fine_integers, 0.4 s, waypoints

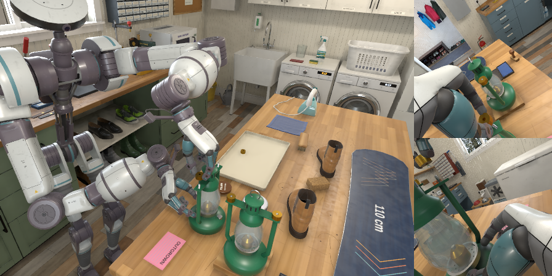R 697 99 54, 81 32 -49, 36 -93 0, 32, tips 28 22 153, 26 95 155, 9 54 91. L 753 57 265, 0 1 -100, -98 -22 0, 8, tips 22 -38 153, 24 -78 155, 9 -56 78. Base. Camera 1193 -442 772, -56 66 -50, 75 66 4
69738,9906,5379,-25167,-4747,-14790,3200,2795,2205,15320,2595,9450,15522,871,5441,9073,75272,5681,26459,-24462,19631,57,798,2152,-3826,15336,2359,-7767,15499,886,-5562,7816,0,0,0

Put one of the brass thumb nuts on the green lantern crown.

69934,9884,3912,-25325,-4667,-14378,3174,2102,2158,15308,2188,9361,15478,873,5440,9049,75521,5645,25302,-24472,19645,85,0,2422,-5235,14983,2563,-6379,15102,886,-5564,7807,0,100,0
